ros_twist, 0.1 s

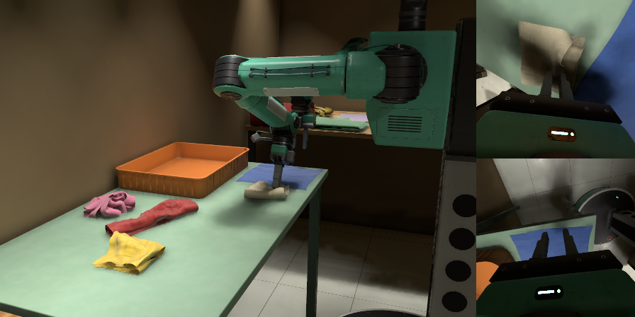R 428 -289 85, 0 0 -100, -100 1 0, 30. L 425 26 24, 1 42 -91, 10 -90 -42, 14. Base. Camera 19 1396 489, 35 -90 -26, -93 -36 -1

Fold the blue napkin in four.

right_twist: {linear: {x: 0.000, y: 0.000, z: 0.000}, angular: {x: 0.00, y: 0.00, z: 0.00}}
right_gripper: {position: 0.030}
left_twist: {linear: {x: -0.004, y: 0.015, z: 0.007}, angular: {x: 0.00, y: 0.00, z: 0.00}}
left_gripper: {position: 0.022}
cmd_vel: {linear: {x: 0.000, y: 0.000}, angular: {z: 0.00}}
